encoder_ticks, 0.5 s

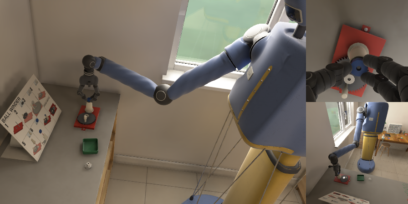R joints 44 -1 37 62 -71 -116 -150, 922 -404 129, 0 0 -100, -98 -19 0, 15, tips 0 -20 176, 15 19 177, -15 17 177. Torso joints 885. Base. Camera 724 1002 1237, -11 -78 -61, -99 3 14
2549,2039,2464,2754,1240,725,343,15,0,-20,176,15,19,177,-15,17,177,885,0,0,2048

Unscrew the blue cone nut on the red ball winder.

2539,2043,2445,2766,1282,738,326,18,0,-22,176,15,21,177,-15,19,177,885,0,0,2048
